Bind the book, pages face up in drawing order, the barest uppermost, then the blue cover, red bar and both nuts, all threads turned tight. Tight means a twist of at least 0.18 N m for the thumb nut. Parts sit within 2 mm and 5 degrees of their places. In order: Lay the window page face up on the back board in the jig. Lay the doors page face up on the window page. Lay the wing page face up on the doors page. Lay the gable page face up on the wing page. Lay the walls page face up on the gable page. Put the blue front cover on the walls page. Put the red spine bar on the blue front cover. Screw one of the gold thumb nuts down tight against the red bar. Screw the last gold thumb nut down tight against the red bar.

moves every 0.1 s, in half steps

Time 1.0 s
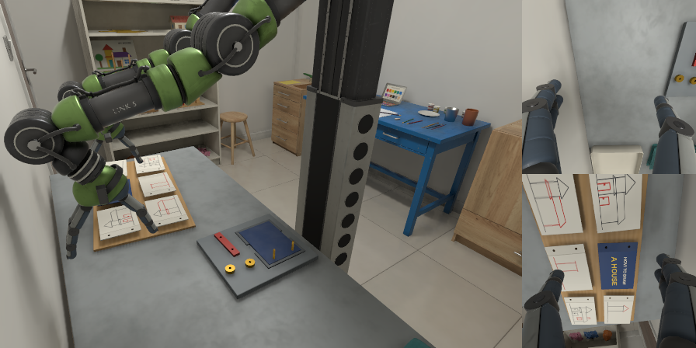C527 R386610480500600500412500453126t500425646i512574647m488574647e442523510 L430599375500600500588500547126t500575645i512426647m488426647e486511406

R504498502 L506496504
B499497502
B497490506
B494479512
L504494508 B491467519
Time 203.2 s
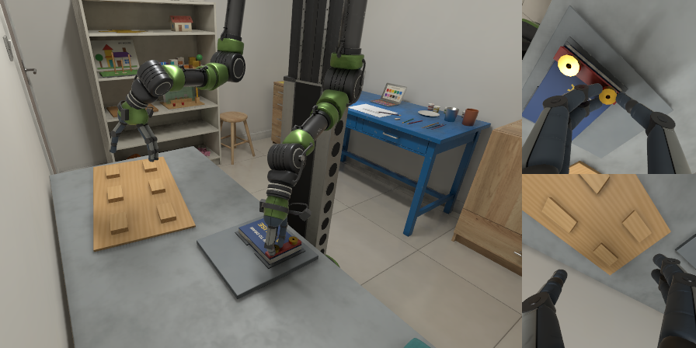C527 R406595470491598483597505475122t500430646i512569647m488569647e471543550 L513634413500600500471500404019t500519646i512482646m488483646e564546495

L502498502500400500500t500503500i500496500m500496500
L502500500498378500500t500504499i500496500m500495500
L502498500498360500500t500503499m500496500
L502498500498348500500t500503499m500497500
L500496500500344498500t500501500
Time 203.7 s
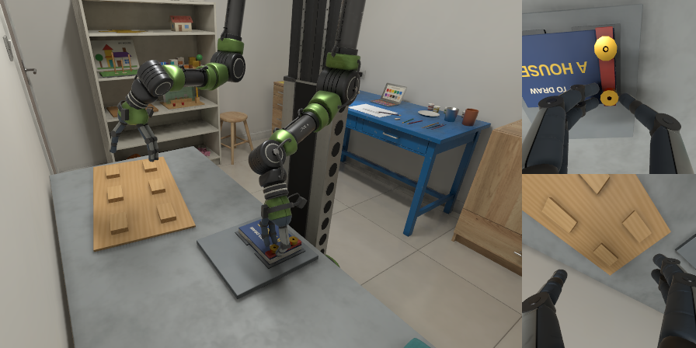C527 R406595470491598483597505475122t500430646i512569647m488569647e471543550 L513635413499600501542501409028t500524645i512478646m488478646e558546488

L502498500500344498500
L500498502502344498500
L500498504502342500500
L500498504502342500500
L500498504502342500500
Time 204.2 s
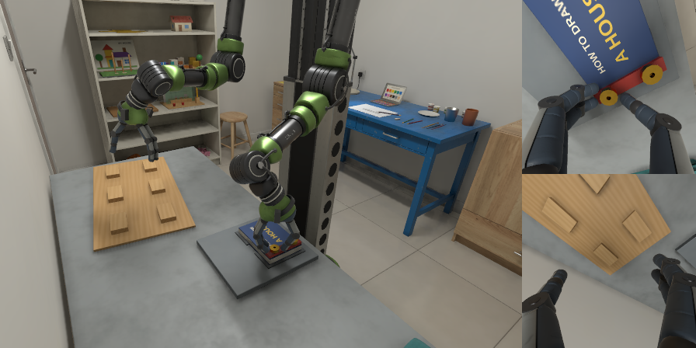C527 R406595470491598483597505475122t500430646i512569647m488569647e472543550 L513635413499600499600501496030t500524645i512477646m488477646e546542473

L502496504502344500500
L500496504502344500500
L500498504502344500500
L500498504502342502500
L500498502502342502500
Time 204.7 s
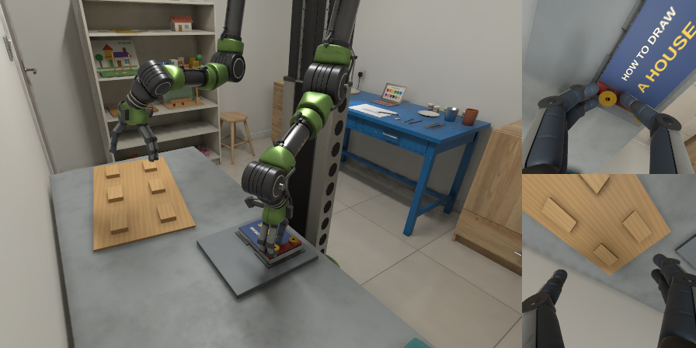C527 R406595470491598483597505475122t500430646i512569647m488569647e472543550 L513635414500600499540501592030t500524645i512477646m488477646e546540465

L500498502502344502500
L500498502502344502500
L500498502502344502500
L500498502502342502500
L500498502502342502500
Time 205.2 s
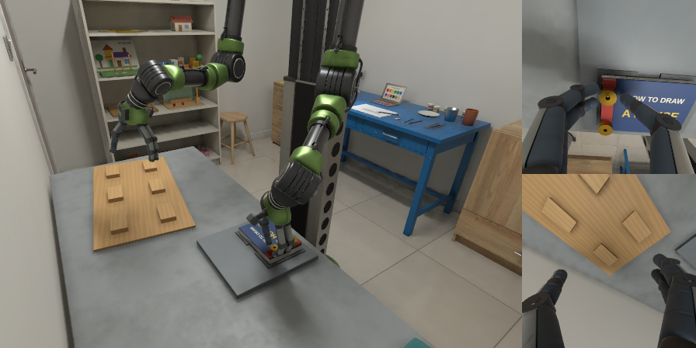C527 R406595470491598483597505475122t500430646i512569647m488569647e472543550 L513635413500600500437501577030t500524645i512477646m488477646e554543473

L500498502500344502500
L500498502500344500500
L500498502498352502500t500496500i500504500m500505500
L498498502498384502500
L498498502496424502500i500504500
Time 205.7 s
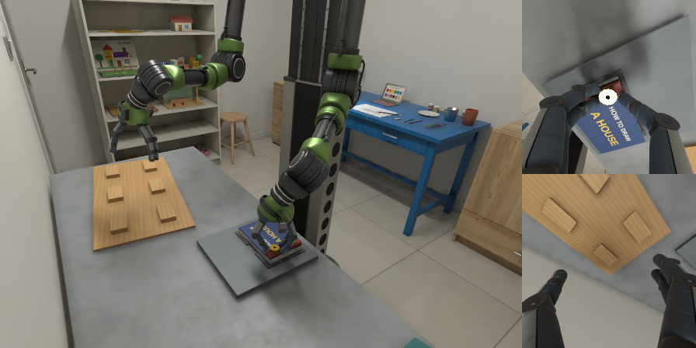C527 R406595470491598483597505475122t500430646i512569647m488569647e471543550 L513635413500600501401500484025t500522645i512480646m488480647e561546489

L498498500498472502500t500496500i500504500m500505500
L502500502498514500500i500504500m500505500
L502500502500568500500t500496500i500499500m500505500
L502500502498612498500t500501500i500501500m500501500
L500498502500642500500t500497499i500503499m500501499
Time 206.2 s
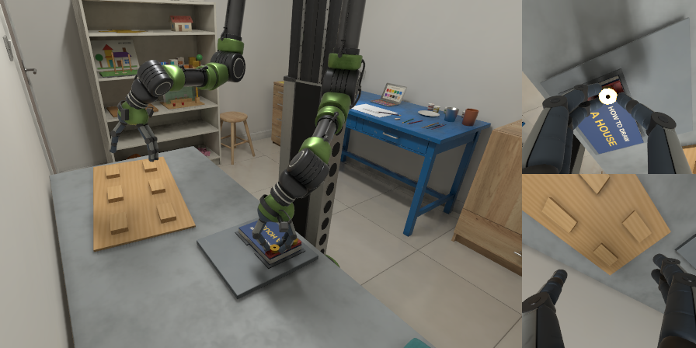C527 R406595470491598483597505475122t500430646i512569647m488569647e471543550 L513635414501600500400501498019t500519645i512481647m488485647e561546488

L500498500500654500500t500493497i500506498m500504498
L500496502502658502500t500492497i500508497m500506497
L502496502502658500500i500506498
L502496504502658500500
L502496504502658500500m500505499
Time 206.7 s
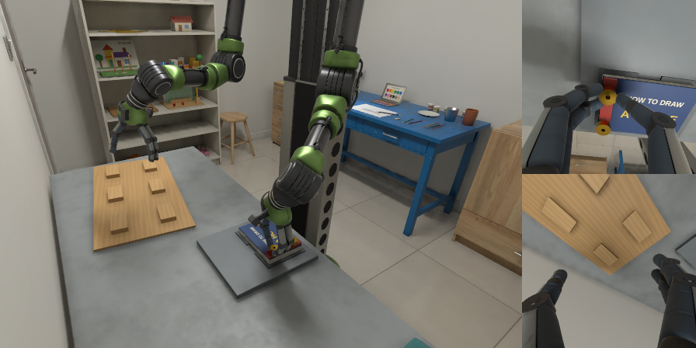C527 R406595470491598483597505475122t500430646i512569647m488569647e472543550 L513635414500600499450501587016t500517644i512483646m488486646e553543471

L502496504502660500500
L502496504502660498500
L500496504502660498500
L500496504502658498500
L500496504502658498500
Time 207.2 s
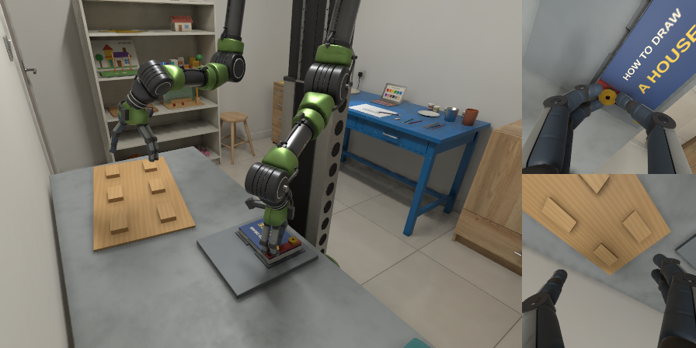C527 R406595470491598483597505475122t500430646i512569647m488569647e472543550 L513635413499600499554501584016t500517644i512483646m488486646e545540465

L502496502500658496500
L502496502498660496500
L502496502498660496500
L500496502498660498500
L500496502500660498500
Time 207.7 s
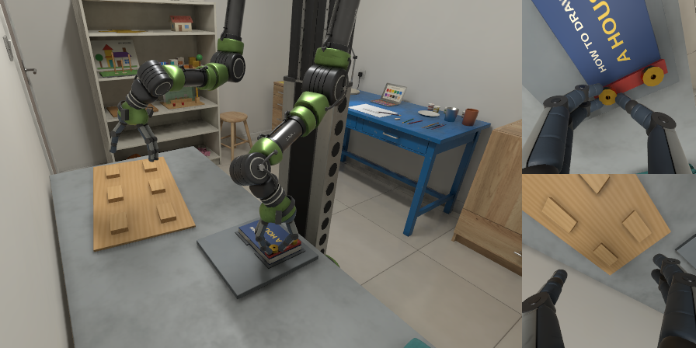C527 R406595470491598483597505475122t500430646i512569647m488569647e472543550 L513635413499600500600501490016t500517644i512483646m488486646e547543475

L500496502498660498500
L500496502498660498500
L502496502496660498500
L500496502496656498500
L502496502496640500500
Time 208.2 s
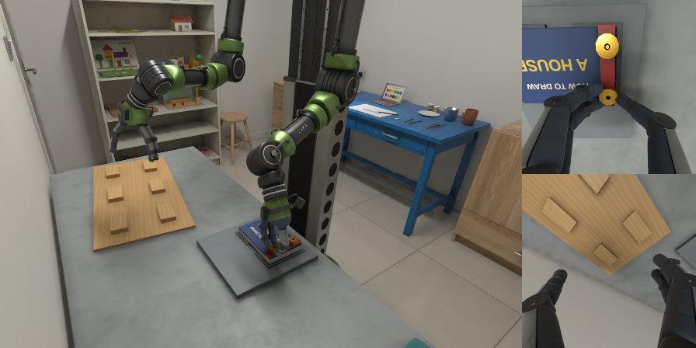C527 R406595470491598483597505475122t500430646i512569647m488569647e472543550 L513635413499600502546502411016t500518644i512484646m488486646e559546489

L500496502496624500500
L502496502496608500500
L500496500496586500500
L500496500496562502500
L500496500496536502500
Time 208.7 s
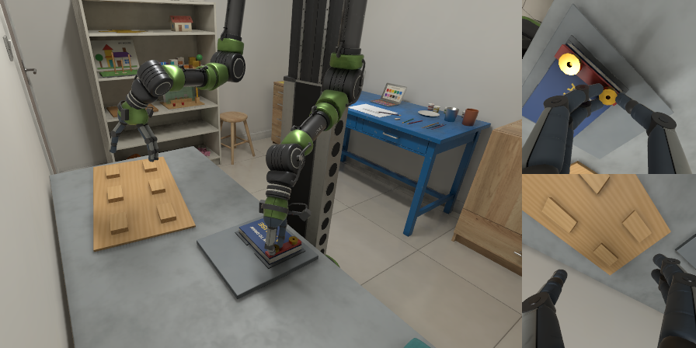C527 R406595470491598483597505475122t500430646i512569647m488569647e471543550 L513635413501600501470501405016t500518644i512484646m488486646e564546495

hold
hold
hold
hold
hold
L502496500504500498500t500494498i500504499m500504498
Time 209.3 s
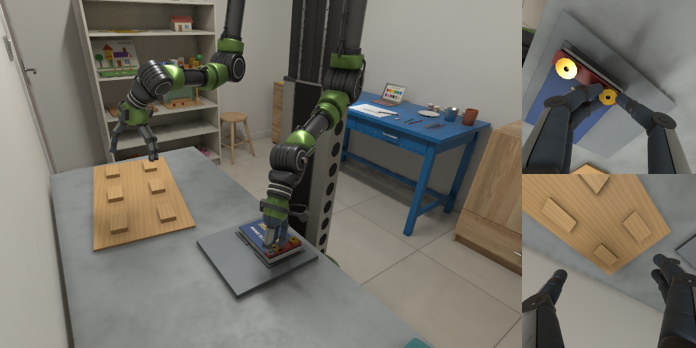C527 R406595470491598483597505475122t500430646i512569647m488569647e471543550 L513635413500600500460499409016t500518644i512483646m488486646e565546496

L502496500508496496500t500498499i500502499m500502499
L502496500508470498500t500501500i500499500m500499500
L502496502504438498500t500502500i500498500m500498500
L502496502500412500500t500503500i500497500m500497500
L502496502500388500500t500504500i500496500m500496500
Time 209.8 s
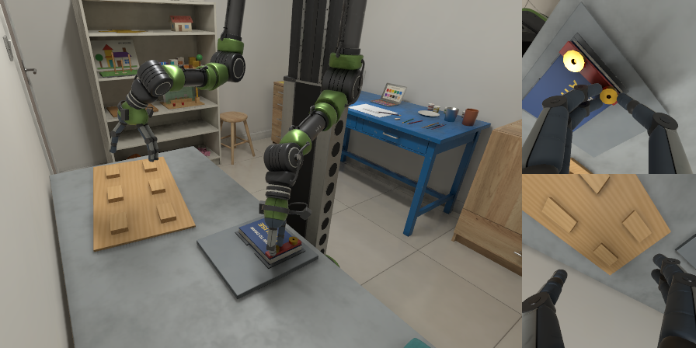C527 R406595470491598483597505475122t500430646i512569647m488569647e471543550 L513634413501600504478504403020t500520645i512482646m488484646e563546493

L504498502498370500500t500505500i500495500m500493500
L502498500498356500500t500506501
L502498500498350500500t500504501m500495500
L502500500504348506500t500501500
L504502502508356510500t500499500
